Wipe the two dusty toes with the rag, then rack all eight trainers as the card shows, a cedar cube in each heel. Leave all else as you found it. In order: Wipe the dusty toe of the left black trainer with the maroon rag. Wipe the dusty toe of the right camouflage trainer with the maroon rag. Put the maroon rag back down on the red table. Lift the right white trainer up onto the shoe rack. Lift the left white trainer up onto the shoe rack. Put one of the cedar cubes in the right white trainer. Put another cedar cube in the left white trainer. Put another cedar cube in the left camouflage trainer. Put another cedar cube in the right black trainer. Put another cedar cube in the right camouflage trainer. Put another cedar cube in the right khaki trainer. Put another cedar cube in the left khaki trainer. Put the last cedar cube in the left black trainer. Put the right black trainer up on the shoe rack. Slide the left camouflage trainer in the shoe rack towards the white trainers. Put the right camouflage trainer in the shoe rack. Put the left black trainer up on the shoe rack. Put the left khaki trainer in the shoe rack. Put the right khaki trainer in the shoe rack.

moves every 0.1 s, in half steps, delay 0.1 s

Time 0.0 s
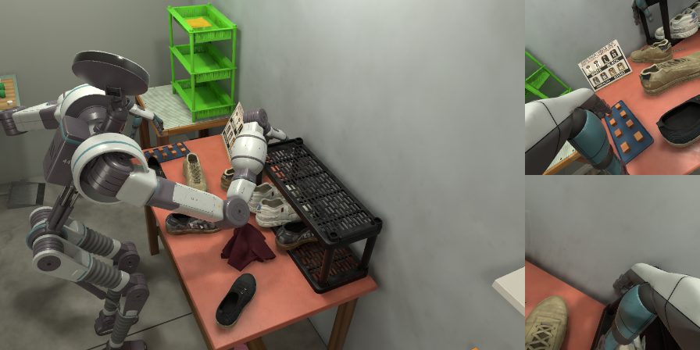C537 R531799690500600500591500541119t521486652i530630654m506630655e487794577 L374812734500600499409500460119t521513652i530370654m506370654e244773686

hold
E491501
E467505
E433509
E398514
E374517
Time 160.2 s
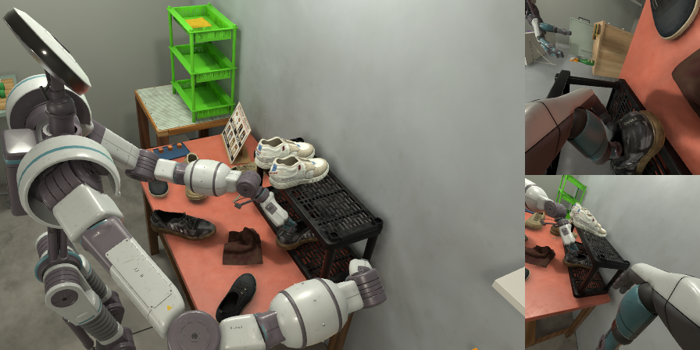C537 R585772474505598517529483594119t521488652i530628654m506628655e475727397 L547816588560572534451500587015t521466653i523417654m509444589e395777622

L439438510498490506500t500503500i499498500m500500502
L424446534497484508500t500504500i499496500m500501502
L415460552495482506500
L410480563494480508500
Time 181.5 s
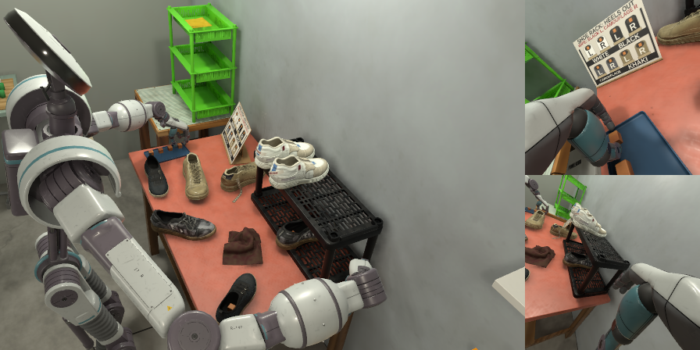C537 R585772474505598517529483594119t521488652i530628654m506628655e475727397 L410842761500600500415500448015t521467653i523417655m509445592e326757661

Lt500497500
Lt500495500
Lt500495500i500499500
hold
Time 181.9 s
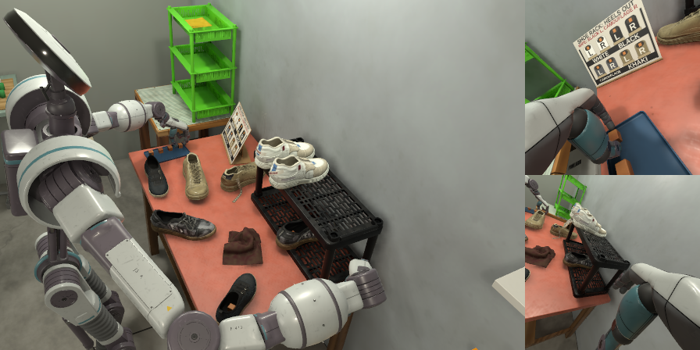C537 R585772474505598517529483594119t521488652i530628654m506628655e475727397 L410842761500600500415501448013t521464653i523416654m509445592e326757661

Lt500496500
Lt500496500
Lt500496500i500498501
Lt500496500
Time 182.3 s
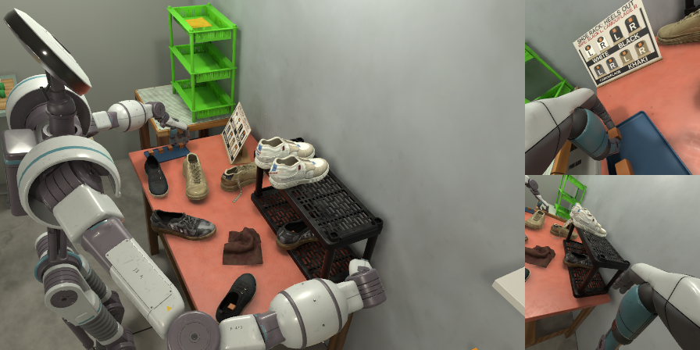C537 R585772474505598517529483594119t521488652i530628654m506628655e475727397 L410842761500600500415501448008t521459653i523416654m509445592e326757661

L498502499t500496500
L500482500t500500499i499500500
L501460496t500497499i500505499m500500499
L504434478499504502500t500493497i501511497m500501496
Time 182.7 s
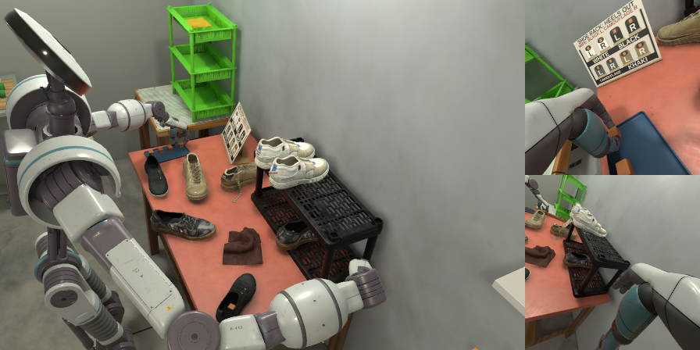C537 R585772474505598516529483594119t521488652i530628654m506628655e475727397 L410841761500600500415500448005t521456653i523415655m509445592e325756661

L504424454499508502500t501490497i502513497
L508428427499512502500t501489497i501510498m500500496
L511440407498512503500m500500496
L512454395498514503500m500500496
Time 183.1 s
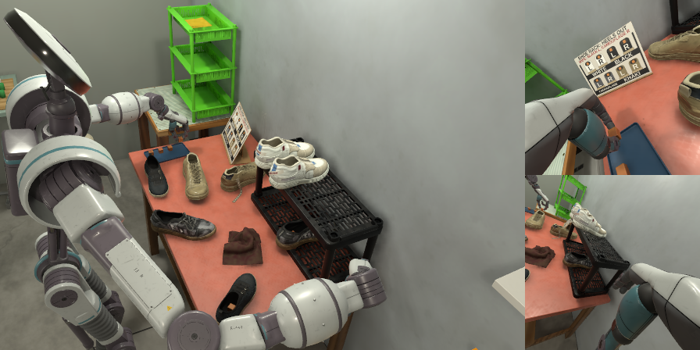C537 R585772474505598517529483594119t521488652i530628654m506628655e475727397 L411826750499600500412499453003t521455653i523418654m509446588e312751661

L513462393498514503500m500500496
L511466392496514502500t501491497m500500496
L511468389496516502500
L509470388495516504500m500500496
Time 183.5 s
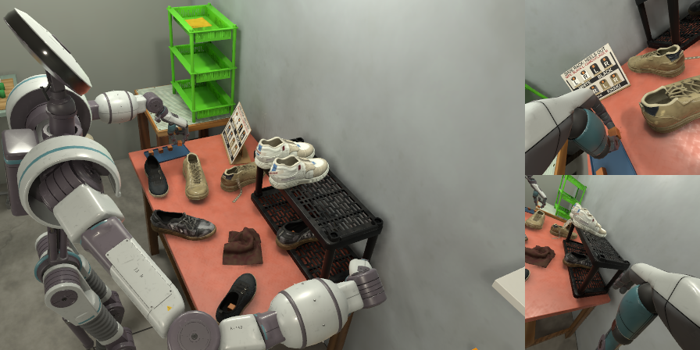C537 R585772474505598517529483594119t521488652i530628654m506628655e475727397 L413818728497600500408497461003t521455653i523417655m509446583e298746659

L510474387495516504500
L511474389496516505500
L510476387496518505500m500498498
L509476388498518503500
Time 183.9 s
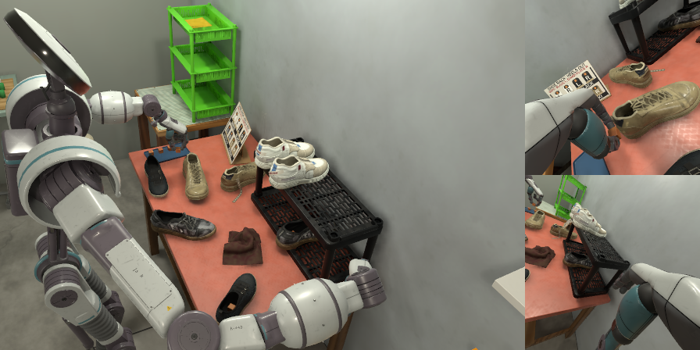C537 R585772474505598517529483594119t521488652i530628654m506628655e475727397 L415813708494600499405494471003t521455653i523418655m509446580e290742658

L509480385498518503500
L508482387496516505500
L509482385496516505500
L509484385496516505500
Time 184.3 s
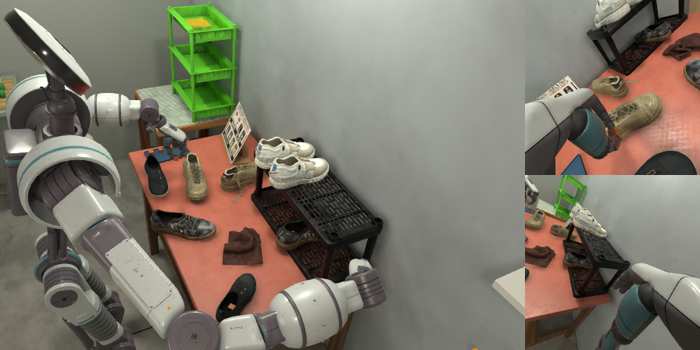C537 R585772474505598517529483594119t521488652i530628654m506628655e475727397 L416808683491600499402491483004t521455653i523418655m509444578e286739657

L509486385498518503500
L508488387498518503500
L509492385498516503500
L509494385499516504500
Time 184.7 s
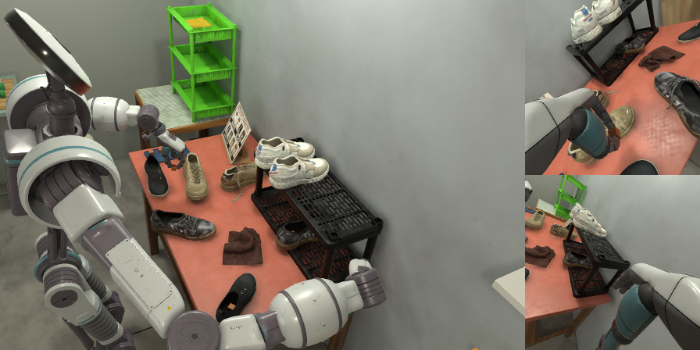C537 R585772474505598516529483594119t521488652i530628654m506628655e475727397 L418805659488599500401488496004t521455653i523418655m509444578e285739656

L509496385499516504500
L509500385498514503500
L509506385498514503500
L509512385498514503500e532560473
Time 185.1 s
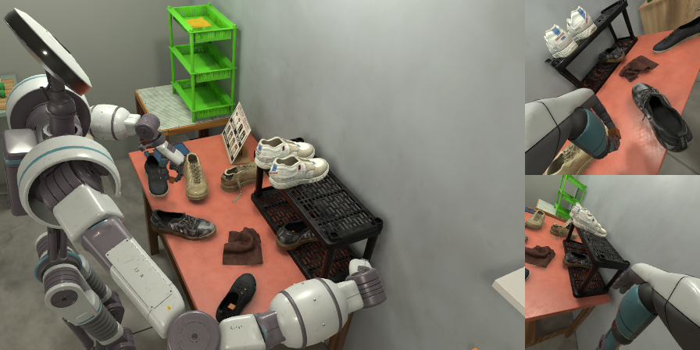C537 R585772474505599516529483594119t521488652i530628654m506628655e475727397 L419804636486599501401486506004t521455653i523418655m509444578e288744655

L511516389499514504500
L509528398499512504500
L504536412498510503500
L502542440499508502500
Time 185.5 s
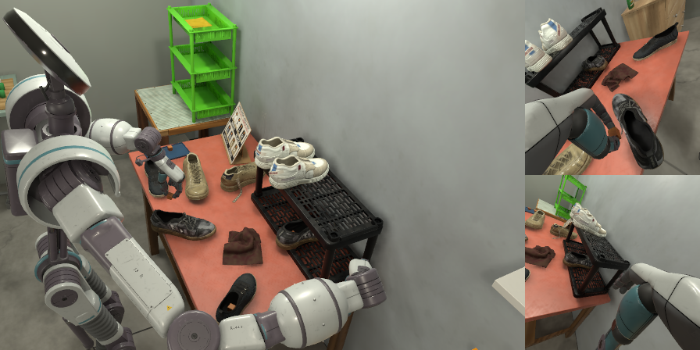C537 R585772474505599516529483594119t521488652i530628654m506628655e475727397 L421809614483599503403483515004t521455653i523418655m509444578e295757650

L499538467
L499524487
hold
hold
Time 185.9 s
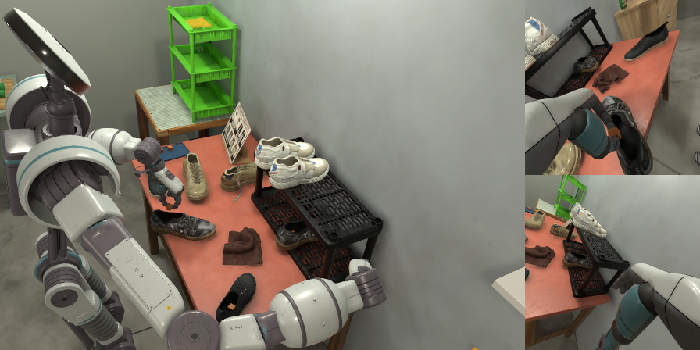C537 R585772474505598517529483594119t521488652i530628654m506628655e475727397 L421815607483598503403483518004t521455653i523418655m509444578e297763645

hold
L497520498500502500500i501511497
L495540494
L493552493
L495550494
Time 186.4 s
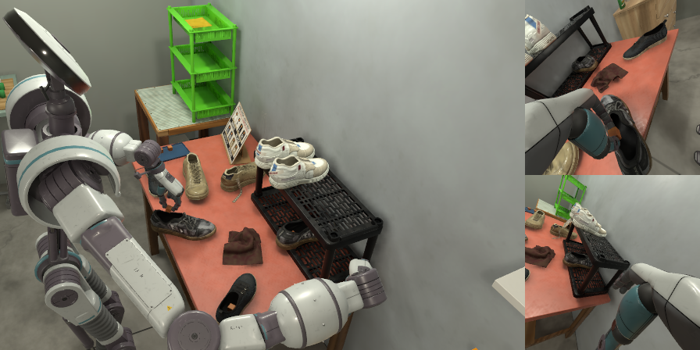C537 R585772474505598517529483594119t521488652i530628654m506628655e475727397 L421817607483598503403483518004t521455653i523418654m509444578e296763644

L497544498
L497534500500500500500t501493498i501507498
L497524500t500498499i500502499
L497518500t500501500i500499500
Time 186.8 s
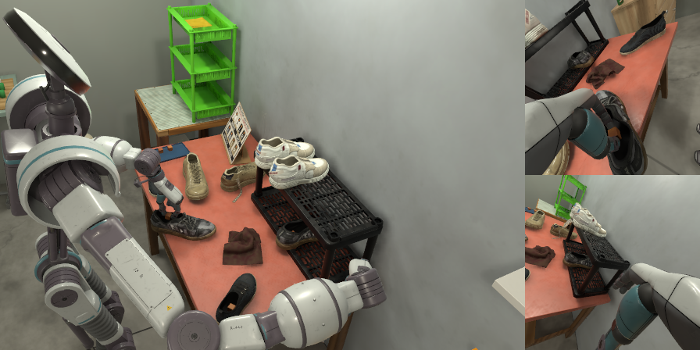C537 R585772474505598517529483594119t521488652i530628654m506628655e475727397 L420827606483598503403483519004t521455653i523418654m509444578e295765641

hold
L500504500t500501500i500499500
Lt500501500
L500502500t500502500i500498500
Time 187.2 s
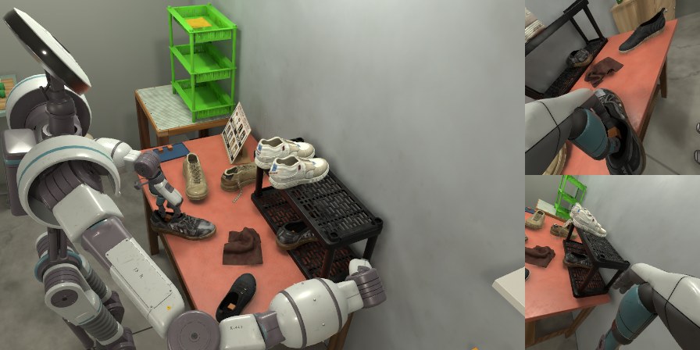C537 R585772474505598517529483594119t521488652i530628654m506628655e475727397 L419830606483598503403482519007t521457653i523416654m509444578e294766640

hold
Lm500500501
Lt501505500m500501506
L500496500t501507500i500501500m500502508
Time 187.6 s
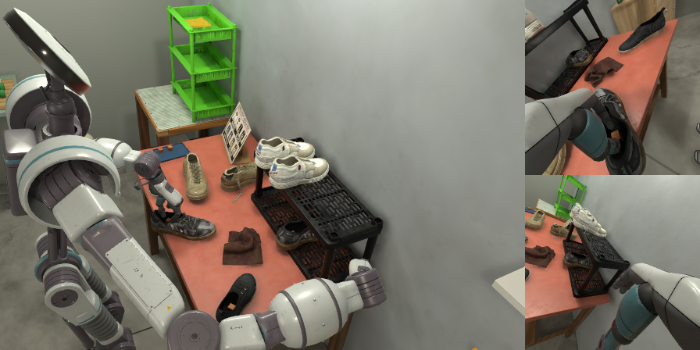C537 R585772474505598517529483594119t521488652i530628654m506628655e475727397 L419830606483598503403483519009t521459653i523415654m509444578e294766640

L503476500t500506500m500501506
L504454501i500502500m500501504
L505428506500498500500i500503500
L506414519500496500500t500504500i500499500m500500502e507478527
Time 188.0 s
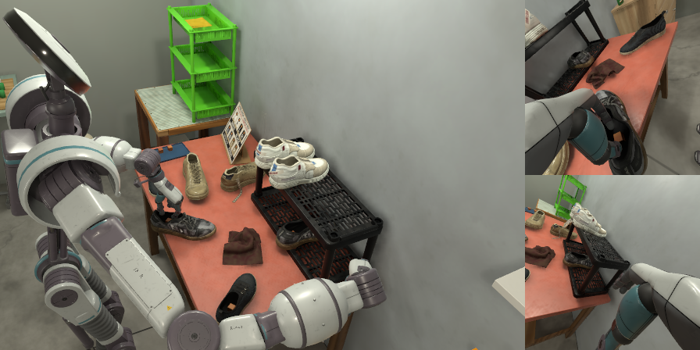C537 R585772474505598517529483594119t521488652i530628654m506628655e475727397 L420825606483598503403483519014t522465653i523415654m509445586e295765642

L501418550498492499500t500505500m500500503
L493438581498490499500
L487460604500488497500m499500503
L485472613500486497500m499500503
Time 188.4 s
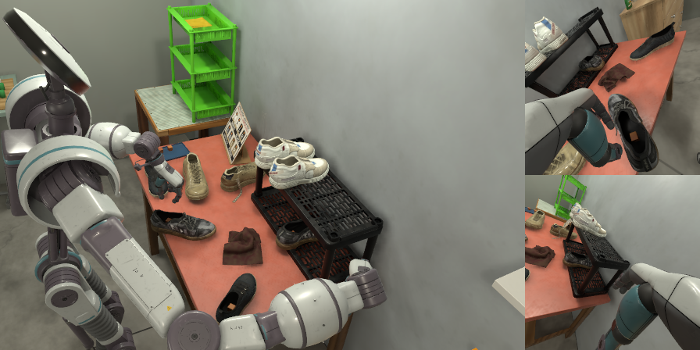C537 R585772474505598517529483594119t521488652i530628654m506628655e475727397 L420810615484599502402484514019t521469653i523415654m509446589e294756649

L482480613500486497500
L484484614501486496500i499499500m500500502e466440520
L484490611501486496500
L484496612501484496500
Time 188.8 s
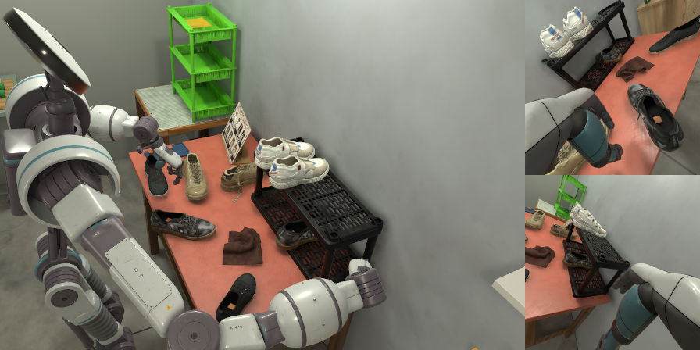C537 R585772474505598517529483594119t521488652i530628654m506628655e475727397 L417805639486599500401486504019t521470653i523414654m508446592e286742655

L484494614502484497500
L481500615502482497500
L481502615501482496500
L482504613501482496500
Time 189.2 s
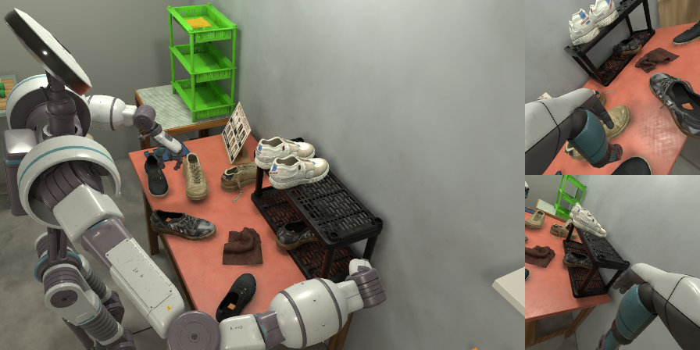C537 R585772474505598517529483594119t521488652i530628654m506628655e475727397 L414804662489599499401489493020t521470653i522413654m508446592e281734657

L482504613502484497500
L482508613502484497500
L481510612502482497500
L482510613502482497500
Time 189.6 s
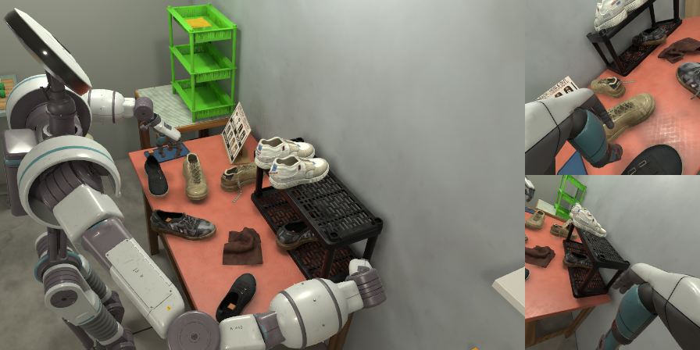C537 R585772474505598517529483594119t521488652i530628654m506628655e475727397 L410806685492600498402492481020t521470653i522413654m508446592e280732657

L481512612502484497500
L484514611504484495500
L482518610504484495500
L482520610502484497500
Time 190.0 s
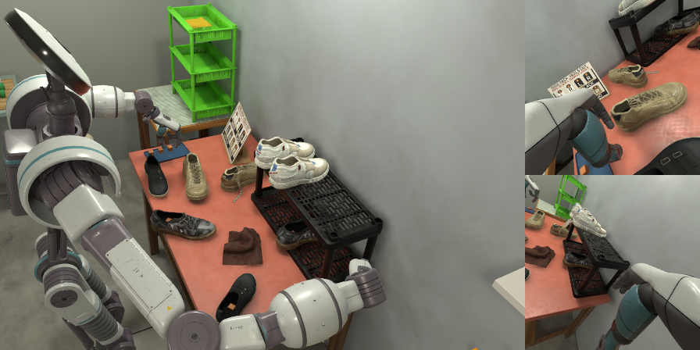C537 R585772474505598517529483594119t521488652i530628654m506628655e475727397 L407808708495600497405494470020t521470653i522413654m508446592e282733658

L482522610502484497500
L483526609504484498500
L481530608504484498500
L483534606504486498500
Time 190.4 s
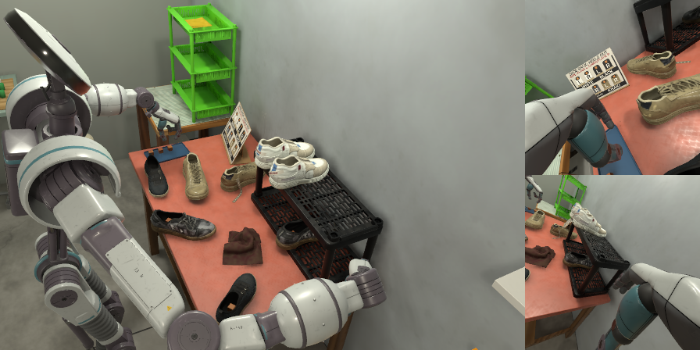C537 R585772474505598516529483594119t521488652i530628654m506628655e475727397 L403813731497600498409497459020t521470653i522413654m508446592e289736660

L482542596504488498500
L486548581504490498500
L491550553504492498500
L498542530503494500500
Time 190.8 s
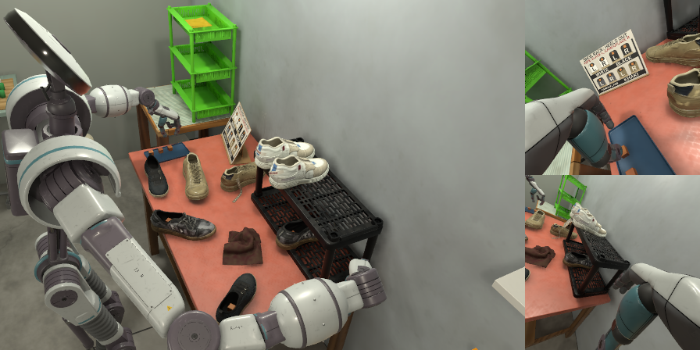C537 R585772474505599516529483594119t521488652i530628654m506628655e475727397 L400821751499600499413499451020t521470653i522413654m508446592e299742662

L499526512
L500508503
hold
hold
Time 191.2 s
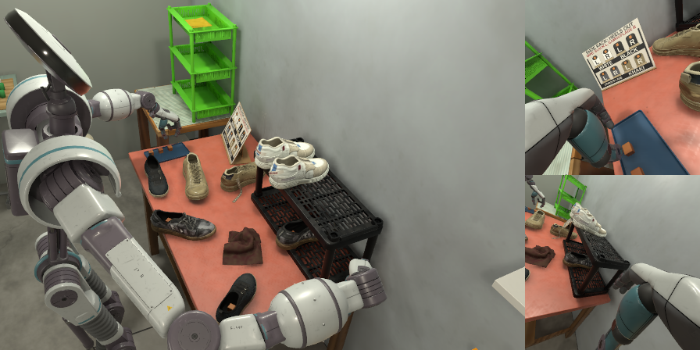C537 R585772474505598516529483594119t521488652i530628654m506628655e475727397 L400826755500600499414499449020t521470653i522413654m508446592e304746662

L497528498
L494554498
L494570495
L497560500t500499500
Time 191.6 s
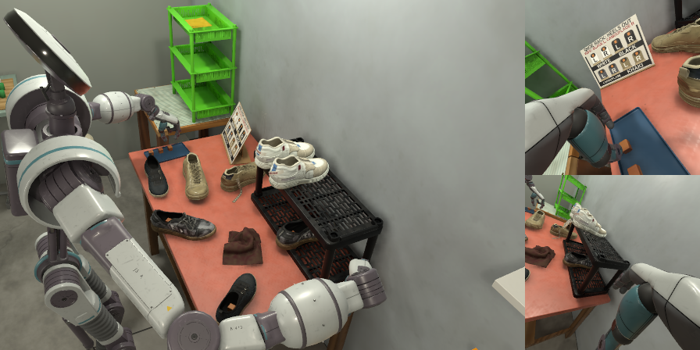C537 R585772474505598517529483594119t521488652i530628654m506628655e475727397 L399832754499600500414499449020t521470653i522413654m508446592e305749660

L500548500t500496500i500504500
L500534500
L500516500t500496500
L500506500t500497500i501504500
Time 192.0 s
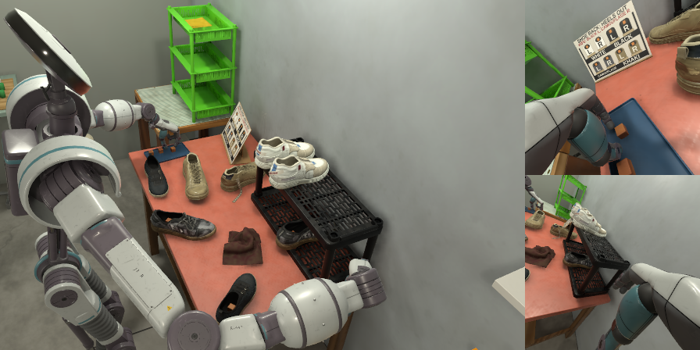C537 R585772474505598516529483594119t521488652i530628654m506628655e475727397 L399841754500600499414499449017t521468653i522415655m508446592e309754658

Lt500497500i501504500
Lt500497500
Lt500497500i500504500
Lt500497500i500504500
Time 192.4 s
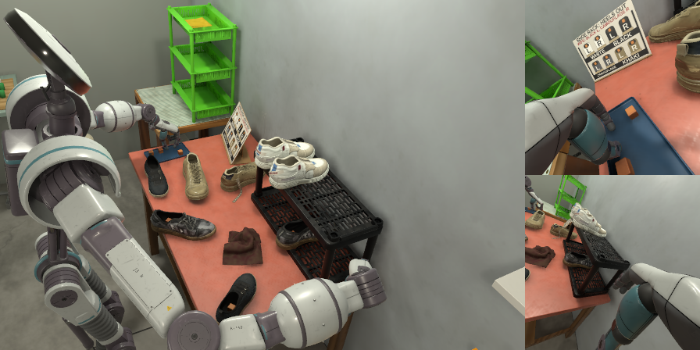C537 R585772474505598517529483594119t521488652i530628654m506628655e475727397 L399843754500600500414500449010t522464653i524420655m508446592e310754658

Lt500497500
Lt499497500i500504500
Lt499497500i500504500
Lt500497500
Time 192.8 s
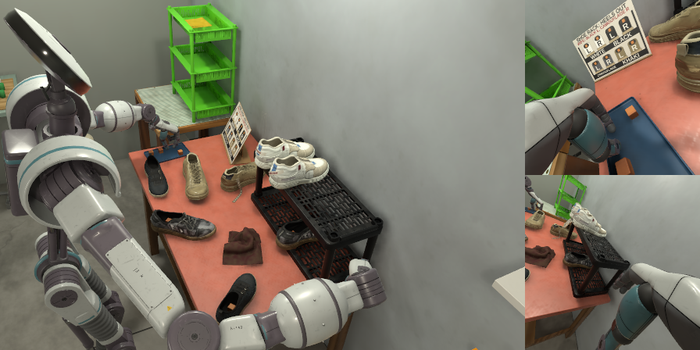C537 R585772474505598517529483594119t521488652i530628654m506628655e475727397 L399843754500600500414500449006t522461653i524423655m508446592e310754658

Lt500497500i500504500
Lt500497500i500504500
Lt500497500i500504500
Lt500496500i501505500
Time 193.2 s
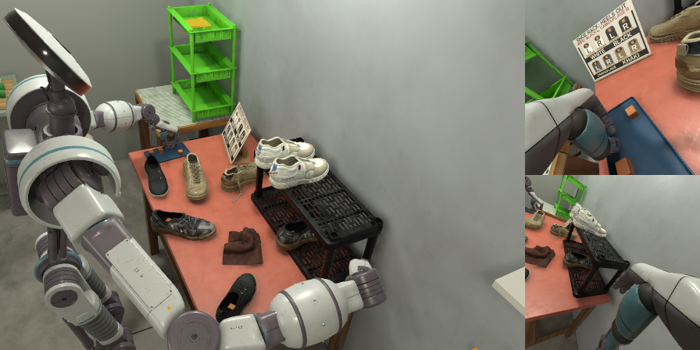C537 R585772474505598517529483594119t521488652i530628654m506628655e475727397 L399843754500600500414500449000t521457653i524428655m508446592e310754658

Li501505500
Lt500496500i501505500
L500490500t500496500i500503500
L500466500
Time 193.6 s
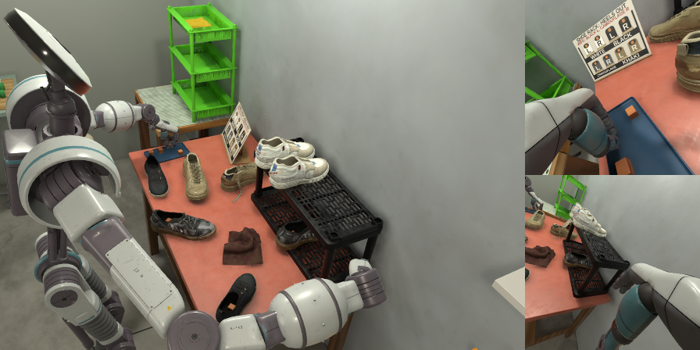C537 R585772474505598517529483594119t521488652i530628654m506628655e475727397 L399843754500600500414500449000t522453653i525433655m508446592e310754658

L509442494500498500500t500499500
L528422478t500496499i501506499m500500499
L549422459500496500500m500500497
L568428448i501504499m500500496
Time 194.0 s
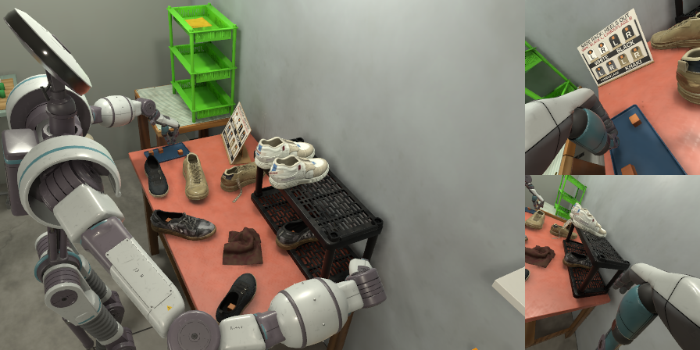C537 R585772474505598517529483594119t521488652i530628654m506628655e475727397 L401833753499600500415499448000t521452653i525435655m508446592e305750660

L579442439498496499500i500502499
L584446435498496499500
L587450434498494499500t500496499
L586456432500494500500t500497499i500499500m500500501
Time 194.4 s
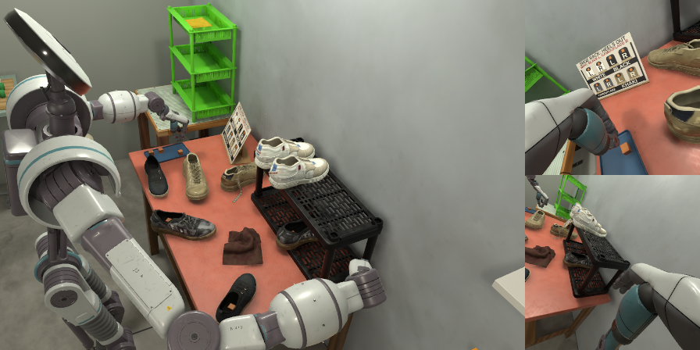C537 R585772474505598516529483594119t521488652i530628654m506628655e475727397 L416819741500600500416500446000t521453654i525437655m508446589e303747661

L588460430500494500500t500497499m500500502
L588462430500494500500i500498501m500500503
L590466430498494499500
L590468430498496499500
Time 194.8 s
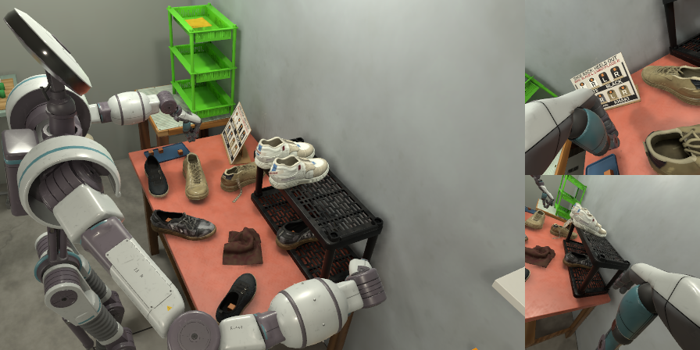C537 R585772474505599516529483594119t521488652i530628654m506628655e475727397 L431812728500600500418500442000t521453654i525437654m508446590e310751661

L590472430500496500500t500496499i500501500
L592476428500494500500t500495498i500502499m500500498
L592480428500494500500t500496499m500500497
L594484428500494500500t501496499i501503499m500500496
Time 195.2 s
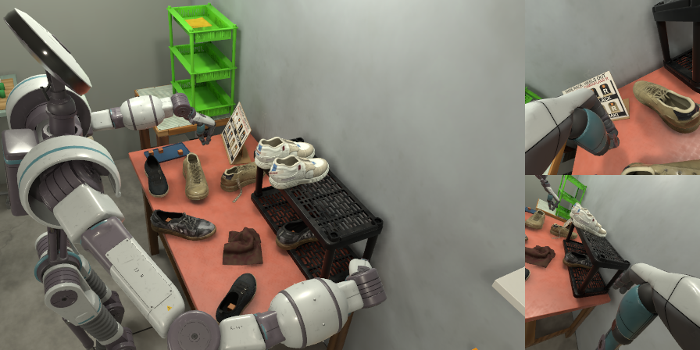C537 R585772474505599516529483594119t521488652i530628654m506628655e475727397 L452805712500600500421500439000t521452653i525435655m508446591e323758659

L594492428500496500500m500500497
L593500426500496500500m500500497
L589510428500496500500t500497499
L584520435500496500500
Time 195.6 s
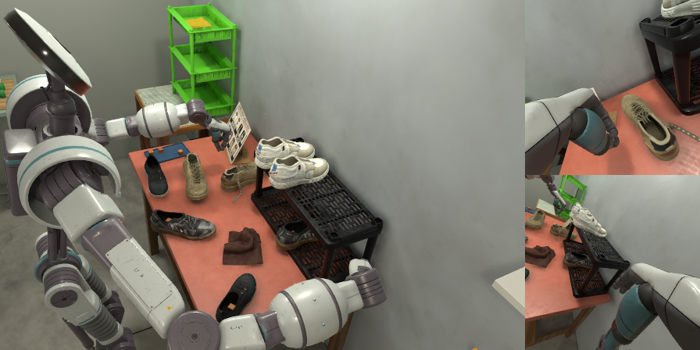C537 R585772474505599516529483594119t521488652i530628654m506628655e475727397 L469803699500600500423500436000t521451653i526434655m508446587e340765655

L569532446500496500500
L543538464i500503499
L520532482
L505518496
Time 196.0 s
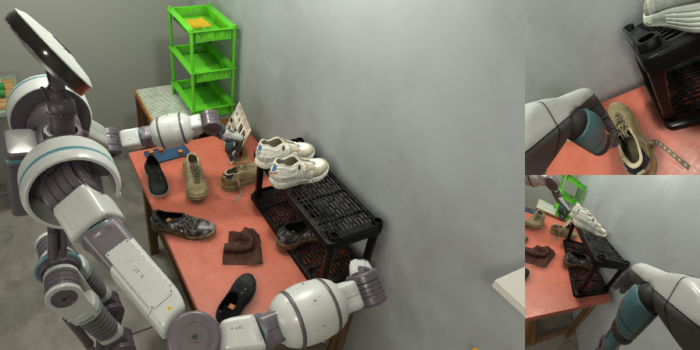C537 R585772474505599516529483594119t521488652i530628654m506628655e475727397 L485808686499600500425499434000t521451653i526434655m508446586e353771649

hold
hold
hold
L480500518t500499499i500501499
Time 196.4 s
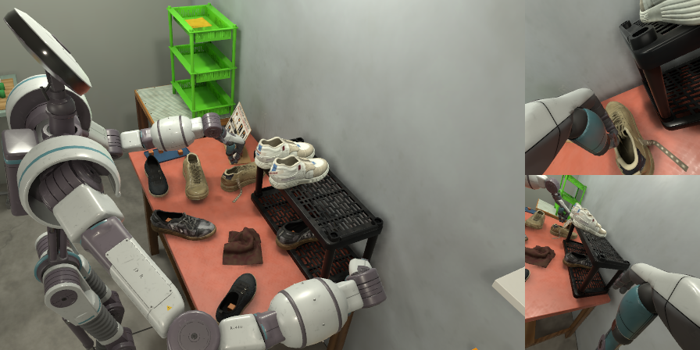C537 R585772474505598516529483594119t521488652i530628654m506628655e475727397 L486810685500600500425500434000t521451653i525434655m508446586e354772648

L457500538t500507500i499492501m500500503
L431500558500502500500t500517500i498482501m500500506
L418502566500504500500t500520500i498479500m500500507
L408502569500506500500t500515500
